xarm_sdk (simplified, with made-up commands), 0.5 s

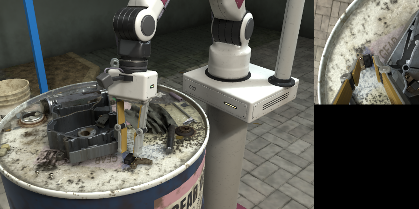R 587 181 42, 20 14 -97, 42 -91 -5, 28. Camera 950 726 494, -56 -69 -47, -77 64 -1
arm.set_servo_cartesian([587.4, 181.3, 42.0, -177.1, -13.9, 24.0])
arm.set_gripper_position(168)

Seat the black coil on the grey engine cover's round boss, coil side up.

arm.set_servo_cartesian([588.5, 181.4, 26.4, -177.1, -13.9, 23.9])
arm.set_gripper_position(3)
